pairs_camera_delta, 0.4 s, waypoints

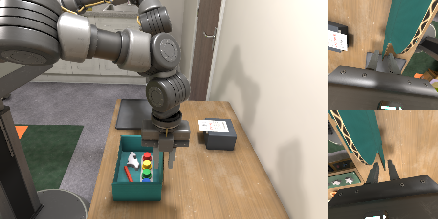R -2 138 632, -5 85 53, 100 3 5, 25. L -11 -19 882, -5 84 53, -100 -2 -5, 26. Base. Camera 644, 5 -85 -53

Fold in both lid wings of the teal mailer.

R: position x=+0 y=+1 z=+0 rotation rx=-0.1 ry=+0.0 rz=-0.1 grip=-7 | L: position x=+0 y=+0 z=+0 grip=-8 | base forward=+0 left=+0 turn_left=+0.0
